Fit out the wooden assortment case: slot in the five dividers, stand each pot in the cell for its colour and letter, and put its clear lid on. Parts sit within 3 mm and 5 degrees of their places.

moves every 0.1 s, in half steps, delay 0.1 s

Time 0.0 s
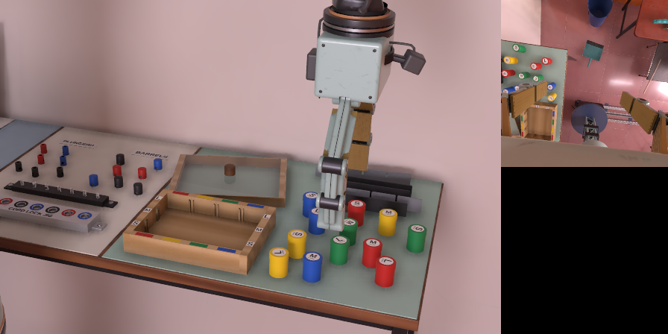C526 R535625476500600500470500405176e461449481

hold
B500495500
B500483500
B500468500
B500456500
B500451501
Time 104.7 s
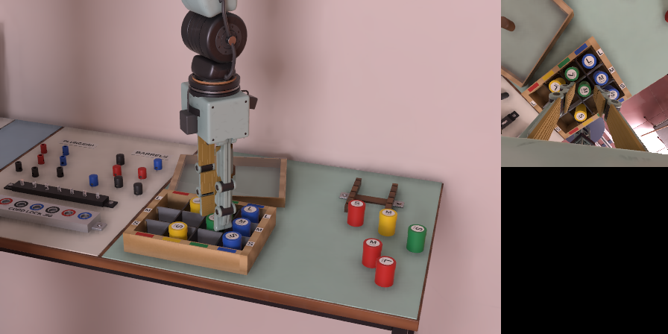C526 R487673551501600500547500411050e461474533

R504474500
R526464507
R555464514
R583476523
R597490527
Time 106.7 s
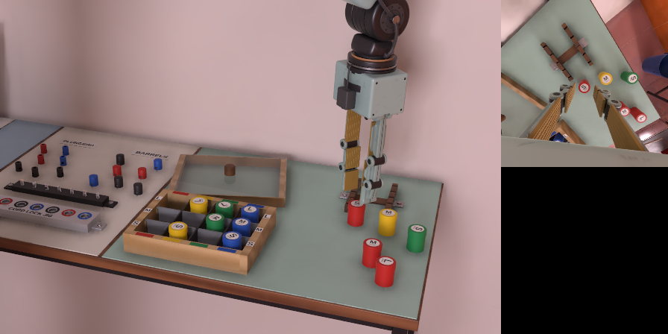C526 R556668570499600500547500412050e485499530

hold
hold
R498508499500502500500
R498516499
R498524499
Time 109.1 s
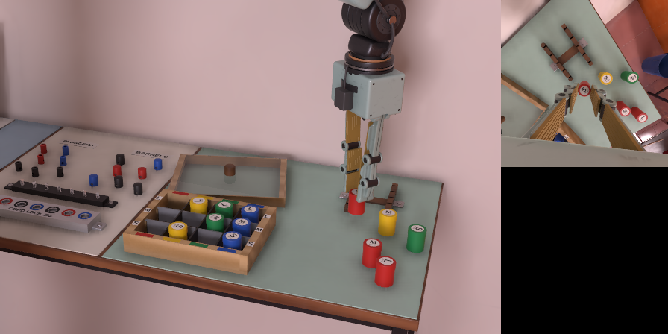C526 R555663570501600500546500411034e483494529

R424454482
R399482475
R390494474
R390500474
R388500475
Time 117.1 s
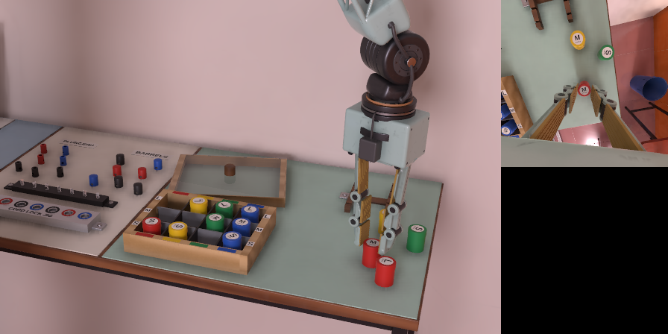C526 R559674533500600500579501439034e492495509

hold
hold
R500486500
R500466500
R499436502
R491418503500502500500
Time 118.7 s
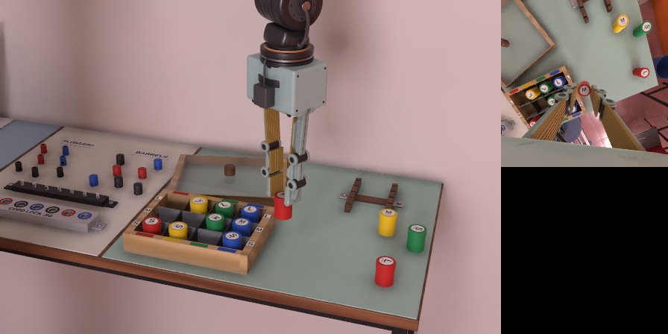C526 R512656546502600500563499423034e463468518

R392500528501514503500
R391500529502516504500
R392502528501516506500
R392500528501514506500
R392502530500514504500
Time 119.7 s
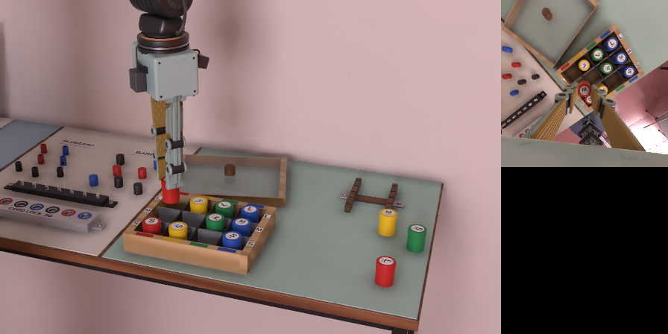C526 R463657559502600500546499411034e438460535

R492520502
R497510501
hold
hold
R500512500502500501500
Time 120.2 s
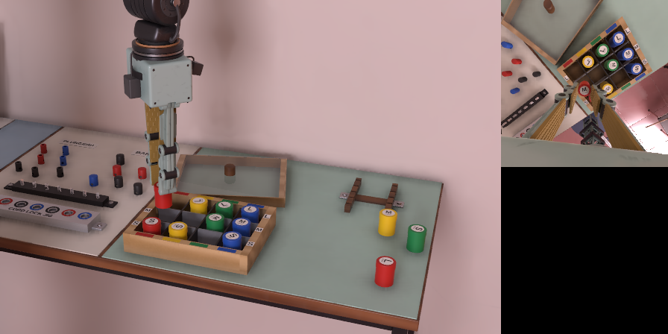C526 R461660559500600500546500411034e439462537

R499524497
R499540497
R498546499
R500544500
R500534500
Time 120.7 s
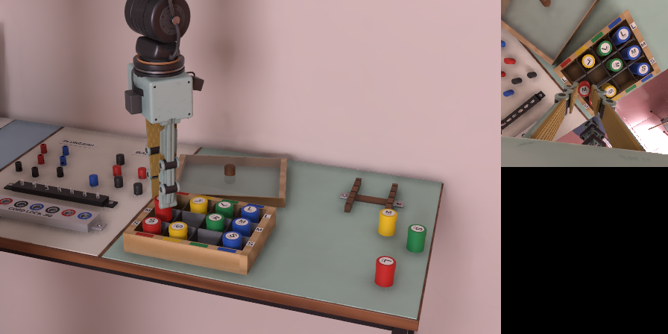C526 R461669559499600500546500411034e446469543

R500522500
R499516502
hold
hold
R500502500
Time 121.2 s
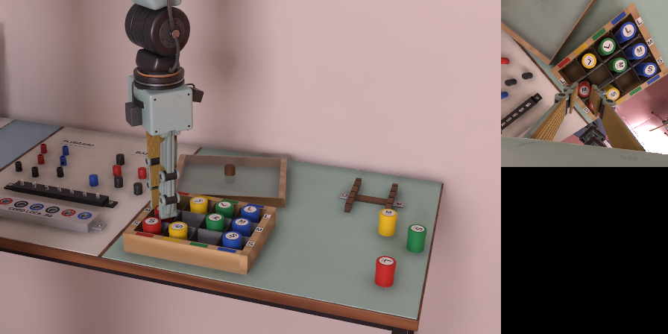C526 R461673559500600500546500411034e448472545

hold
R500502500500502500516
hold
hold
hold
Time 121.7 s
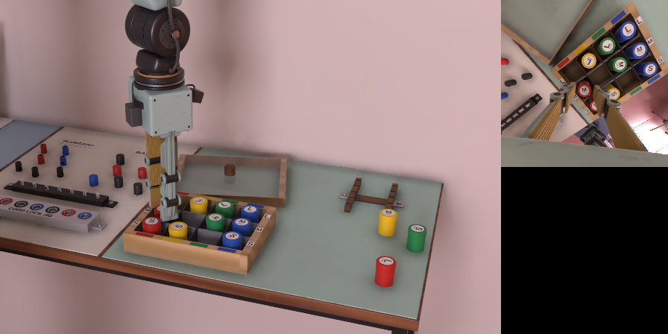C526 R461673559500600500545500411050e448472545

R500496500
R500484500
R506472499
R529464488
R556466476
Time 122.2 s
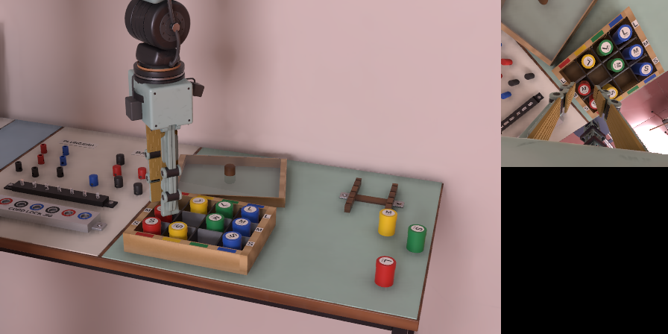C526 R463668558500600500545500411050e446468541

R584478466
R594492461500500500500
R604502457
R604502457
R604500457
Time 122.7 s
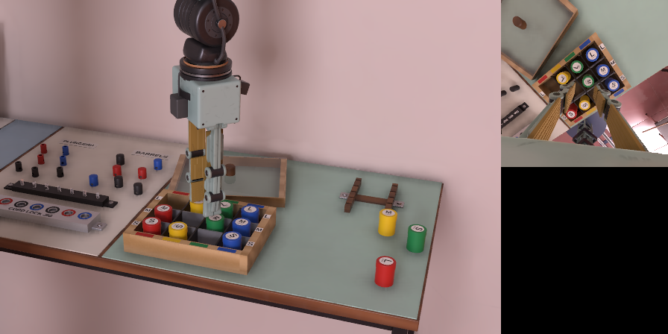C526 R487665548498600501546502411050e458468527

R605502456
R605502456
R605502456
R604502457
R604500457
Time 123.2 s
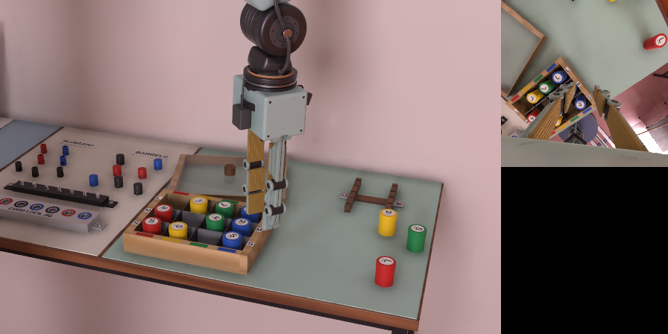C526 R514665538498600501546502411050e471474515

R604502457
R604502457
R604502457
R604502457
R603502459
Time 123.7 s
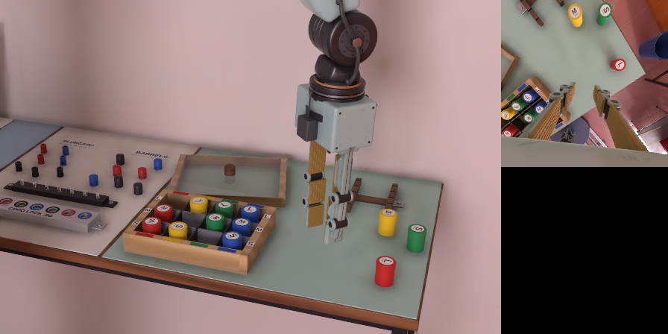C526 R541665527498600501546502411050e483481505

R600502460
R589504465
R572504470
R548514481
R527522491
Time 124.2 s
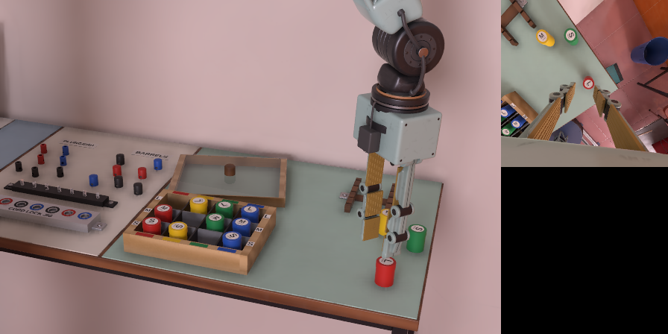C526 R561666518498600501546502411050e492489498

R508520498
R500510500
hold
hold
R500500500
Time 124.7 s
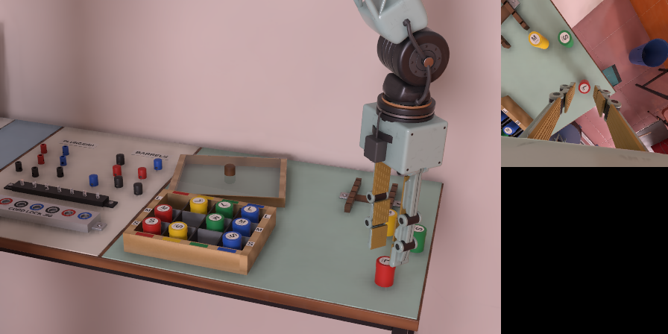C526 R562669518500600501546501411050e493491498

R500500500
R500502500
R500512500
R501522503
R501526503498498499500
R500522500
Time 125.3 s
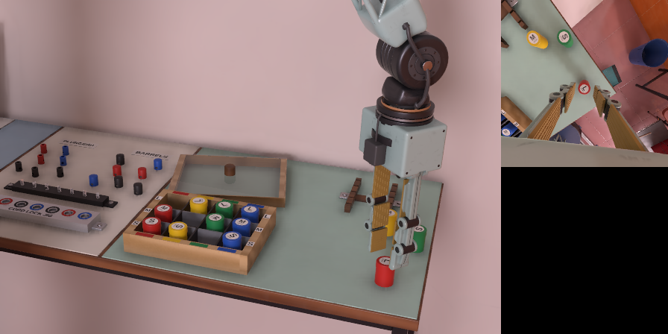C526 R562672518500600501546501411050e494493499

R500512500
hold
hold
R500500500500500500481
hold
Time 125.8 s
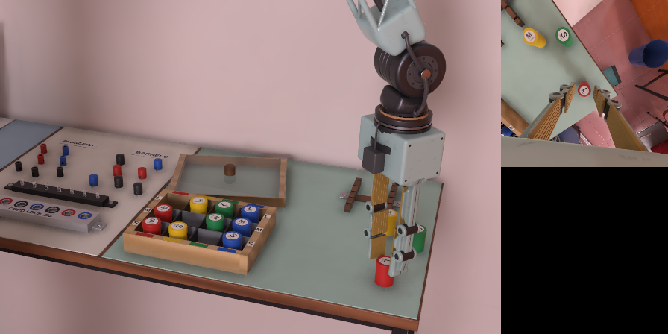C526 R562674518500600500546500411050e495494499

hold
hold
hold
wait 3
R500486500
R500466500
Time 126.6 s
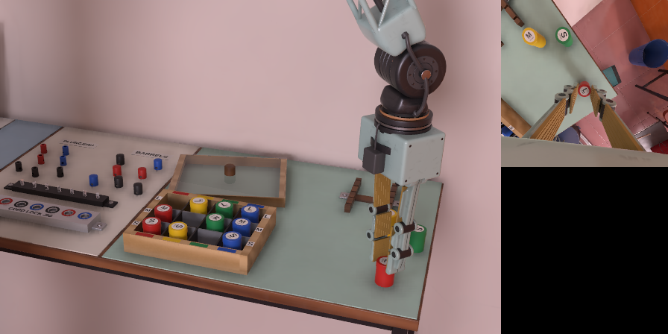C526 R562674518500600500546500411034e495494499

R497436501
R492420505
R465428520
R436452537
R412480548
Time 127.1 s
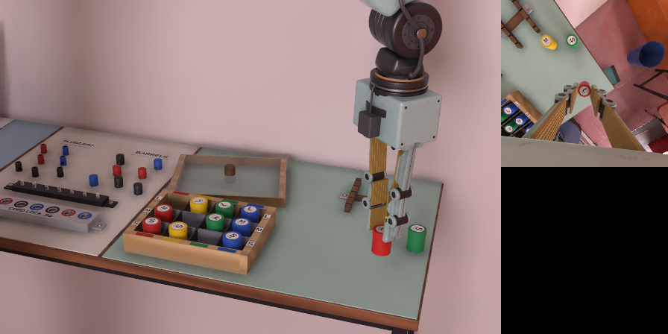C526 R556658522501600500546500411034e484481500

R405492551
R403500554
R400502555
R403500554
R403500554
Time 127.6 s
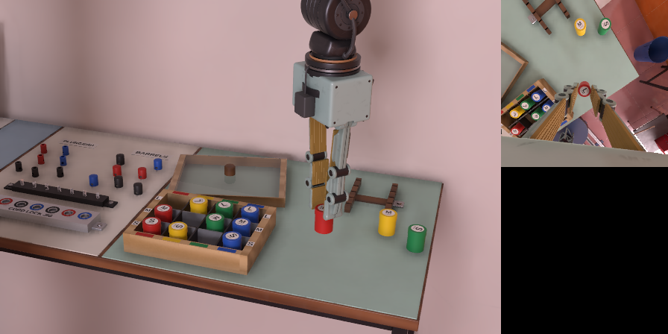C526 R531657536502600499546499411034e472472510

R404500552
R401500553
R403500554
R403502554
R404500552
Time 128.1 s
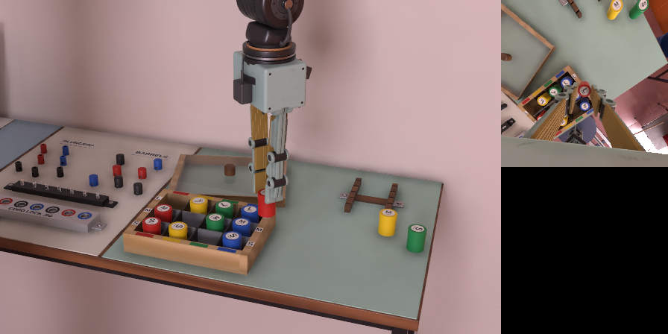C526 R506657549502600499546499411034e459467522

R404502552
R403500554
R403500554
R403500554
R405502551
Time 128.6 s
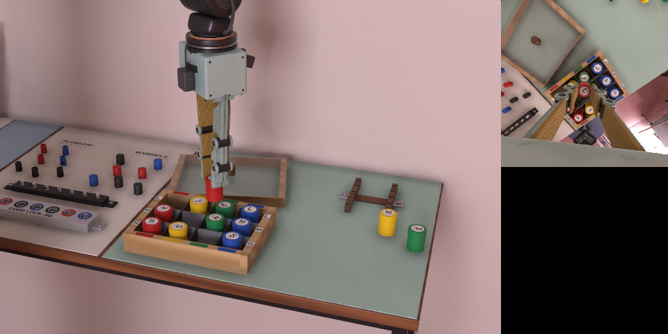C526 R481657563502600499546498411034e445463534

R417502547
R433504538
R458512525
R477522514
R492520505
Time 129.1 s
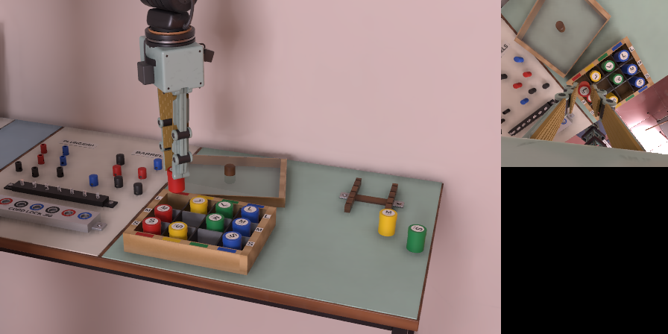C526 R466659571501600499546499411034e438463542

R497512501
hold
hold
hold
R500510500502500501500
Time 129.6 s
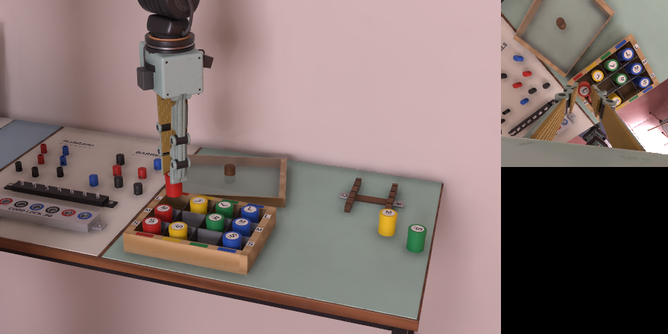C526 R466660571500600500546500411034e439465543

R500522500
R500538500
R499546502500502500500
R500544500
R500532500
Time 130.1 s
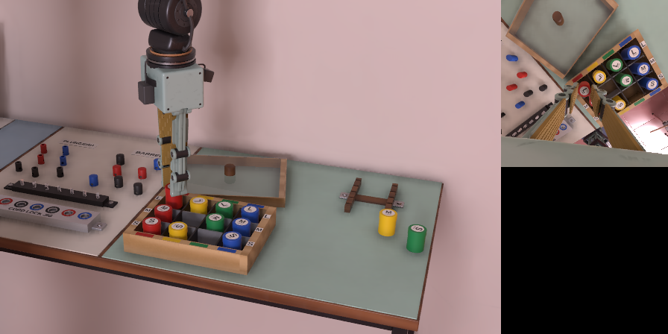C526 R466669572499600500545500411034e444471548

R500520500
R500516500
hold
hold
hold
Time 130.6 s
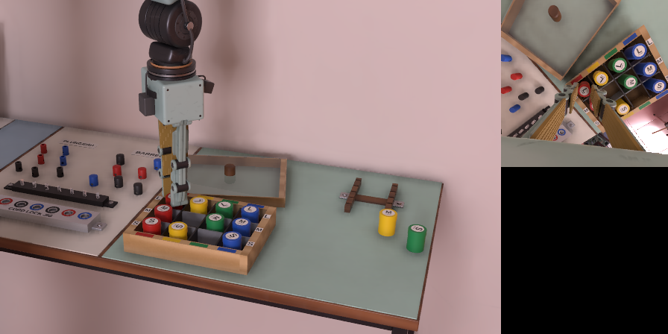C526 R466673571500600500545500411034e446474550

R500500500500500500516
hold
hold
hold
R500498500
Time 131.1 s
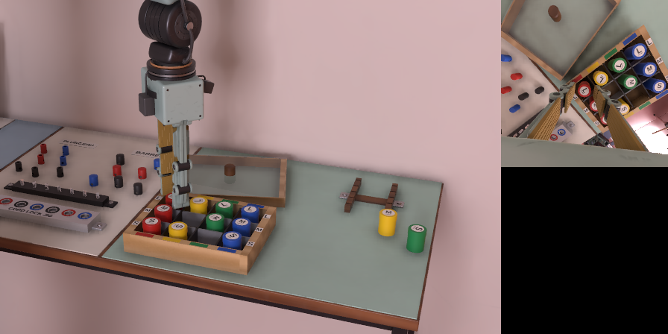C526 R466673571500600500545500411050e446474550

R500486500
R504474500
R527464498
R555464495
R585476490
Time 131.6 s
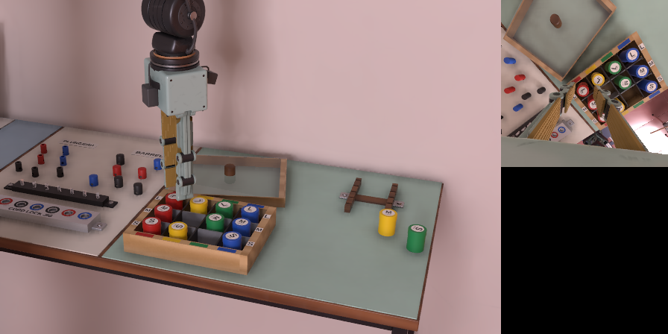C526 R471666571500600500546500411050e445470544

R600490489
R609502489
R609502489
R609500489
R609500487
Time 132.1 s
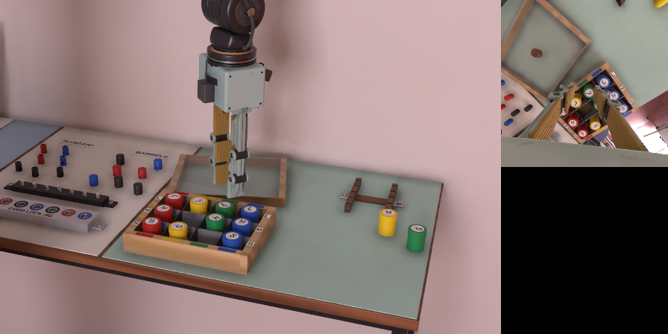C526 R498665568498600500546501411050e459474536

R607502488
R609502489
R609502489
R609500489
R609502489
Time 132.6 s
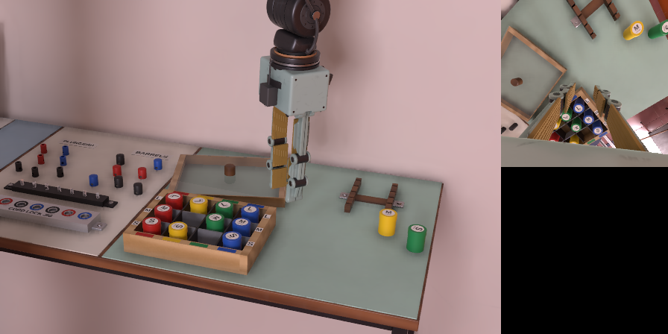C526 R526665565498600500546501411050e472483530

R609502489
R609502489
R609502489
R606502490
R604502491
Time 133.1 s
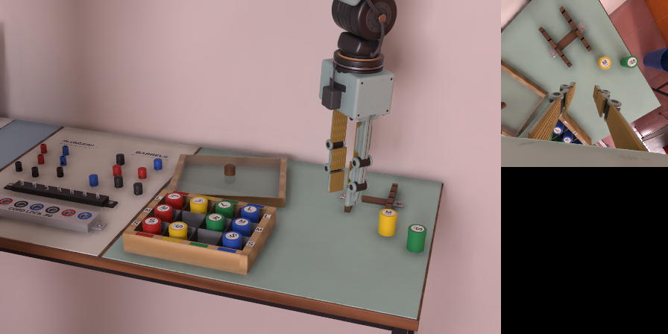C526 R554665562498600500546501411050e485494525

R591502492
R575506494
R548514495
R525520497
R510518499
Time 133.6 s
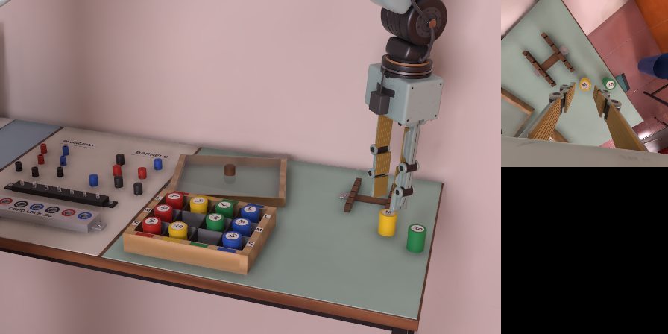C526 R570668561498600500546501411050e493504523

R503510502
hold
hold
hold
R499512502
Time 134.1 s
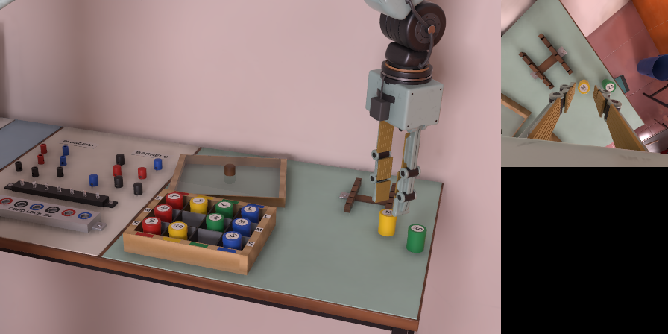C526 R571669561500600500546501411050e493504523

R496524502
R496530502
R499522502
R499512502
hold
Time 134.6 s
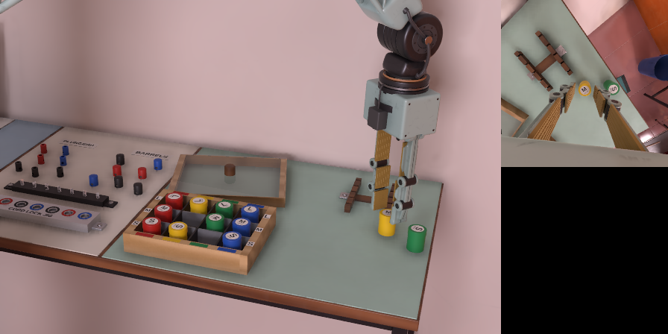C526 R570674561500600500546500411050e494507525

hold
R501500498498500499481
hold
R500500500
hold
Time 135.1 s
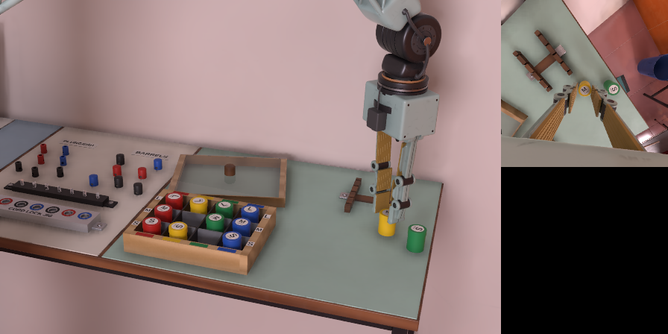C526 R570674561500600500546500411034e494507525

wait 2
R500486500
R500468500
R498438499
R493422500
R463426498
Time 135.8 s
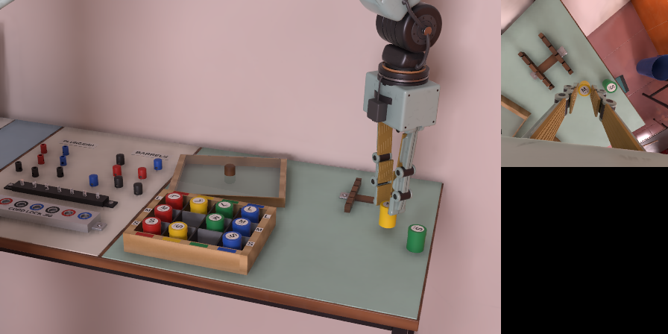C526 R570666561501600500546500411034e490500523

R429450495
R404478493
R393492493
R390500493500498504500
R391500492
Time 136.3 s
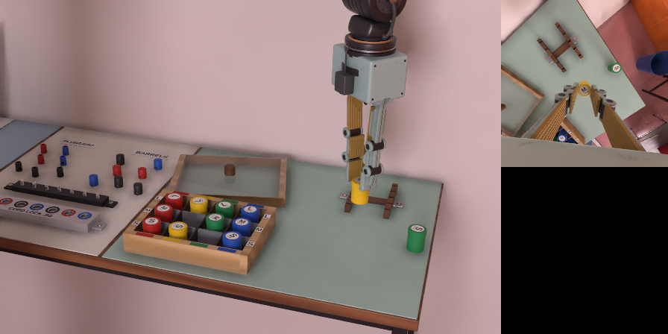C526 R549657560502600500546499411034e477483523

R393500493500500504500
R392502494
R390500493
R390500493
R393500493
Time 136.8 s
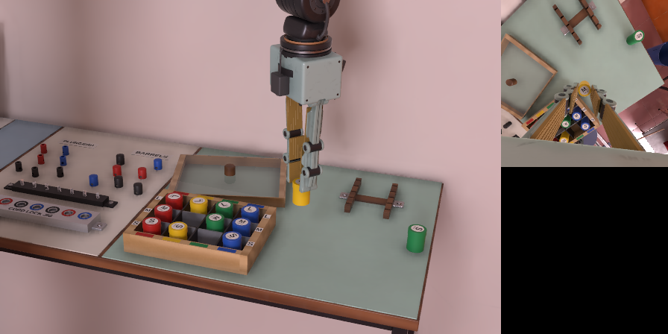C526 R521657558502600501546499411034e464472524

R393502493
R391500492
R393500493
R393500493
R399502494
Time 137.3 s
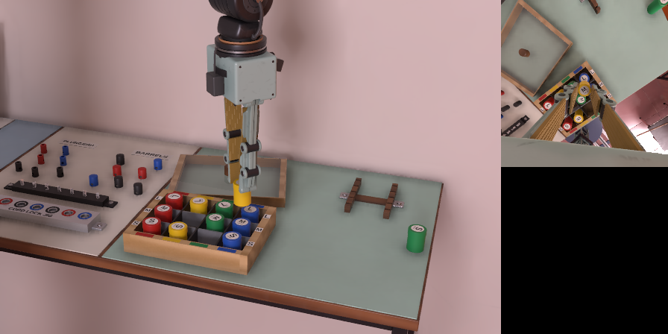C526 R493657556502600500546499411034e451464527

R409502494
R425504494
R452512497
R475520498
R493520500
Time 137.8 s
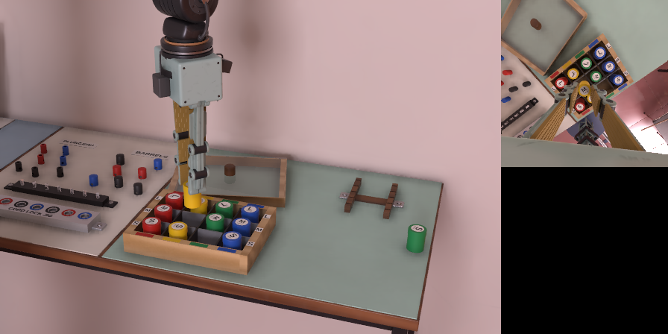C526 R474658555502600500546499411034e446462531

hold
R500502500
hold
hold
hold
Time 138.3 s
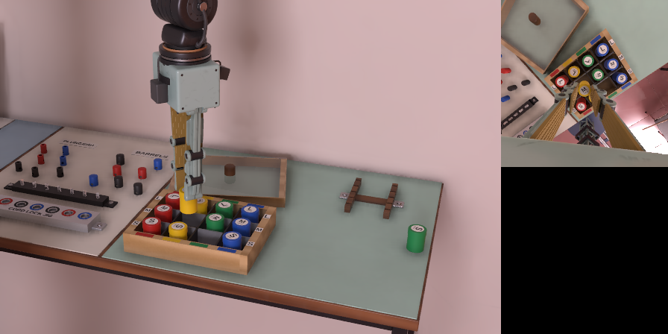C526 R474660555500600500546500411034e447463532

R500510500
R501524498
R501538498
R500544500
R500542500
R502534501
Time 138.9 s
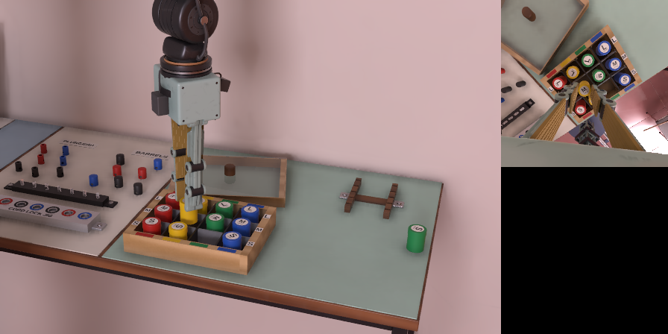C526 R474668555500600500546500411034e453470537

R500522500
R500514500
hold
R498502499
hold
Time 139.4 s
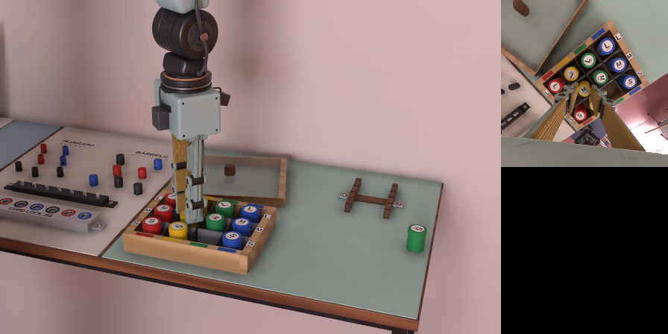C526 R474673555500600500546500411034e455473539

hold
R500500500500500500516
hold
hold
hold
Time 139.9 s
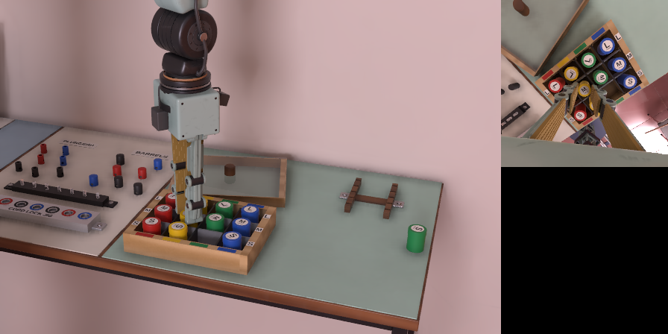C526 R474673554501600500546500411046e455473539

hold
hold
R500498500
R500486500
R504474500
R530464498
